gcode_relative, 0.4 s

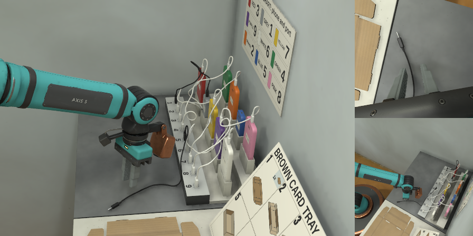R 571 -88 51, -19 -5 -98, 7 100 -6, 28. Base. Camera -72 -940 976, 57 60 -56, 74 -67 3

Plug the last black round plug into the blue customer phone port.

G91 G1 X-34.5 Y-12.7 Z-0.3 A3.4 B10.9 C4.0 S27.8
